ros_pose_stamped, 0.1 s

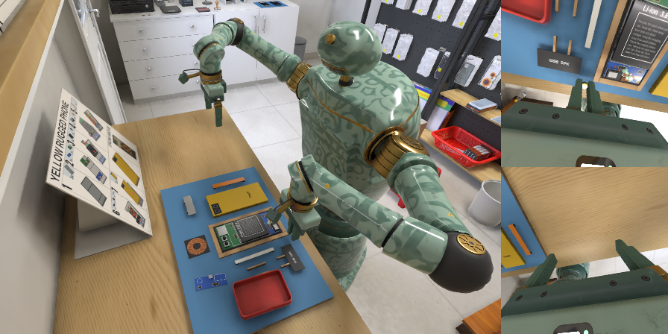R 467 -227 149, 0 0 -100, 0 -100 0, 110. L 398 242 45, 0 -1 -100, 0 -100 1, 10. Base. Camera 686 598 667, -30 -68 -67, -92 38 3
right_pose: {position: {x: 0.4671, y: -0.2274, z: 0.1493}, orientation: {x: -1.000, y: 0.000, z: 0.001, w: 0.000}}
right_gripper: {position: 0.1100}
left_pose: {position: {x: 0.3980, y: 0.2422, z: 0.0447}, orientation: {x: 1.000, y: 0.000, z: 0.002, w: 0.004}}
left_gripper: {position: 0.0100}
base: {forward: 0.0000, left: 0.0000, turn_left: 0.000}

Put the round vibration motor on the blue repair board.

right_pose: {position: {x: 0.4674, y: -0.2279, z: 0.1490}, orientation: {x: -1.000, y: 0.000, z: 0.001, w: 0.000}}
left_pose: {position: {x: 0.3965, y: 0.2495, z: 0.0308}, orientation: {x: 1.000, y: 0.000, z: 0.001, w: 0.001}}
left_gripper: {position: 0.0001}
base: {forward: 0.0000, left: -0.0001, turn_left: 0.000}
